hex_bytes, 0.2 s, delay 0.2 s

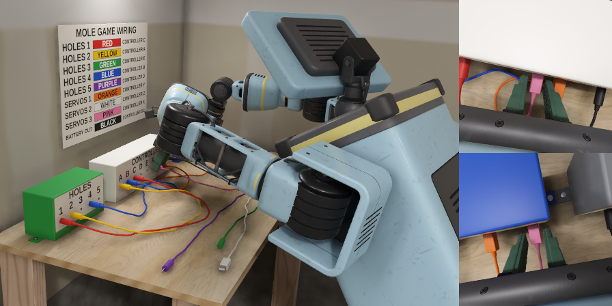R -80 458 1568, -36 92 12, 33 0 94, 25. L -174 458 1320, -38 92 14, 34 0 94, 25. Base. Camera 506, 2 30 96, 100 -6 0

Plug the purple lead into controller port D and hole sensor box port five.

807801711800800800C6781980170C800800800C67800800800
